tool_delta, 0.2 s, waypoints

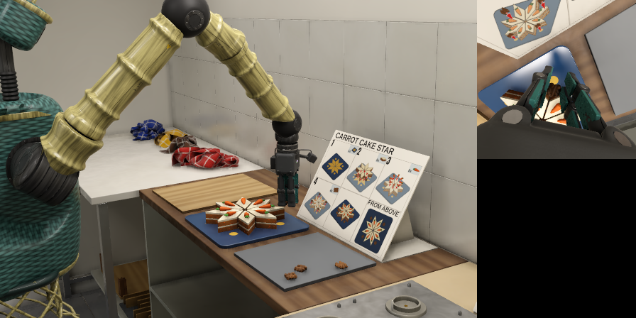R 128 583 1780, 0 100 0, -32 0 -95, 25. Base. Camera 677, -1 25 97, 100 4 0

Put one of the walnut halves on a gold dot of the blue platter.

R498500511500500500498 B500500500
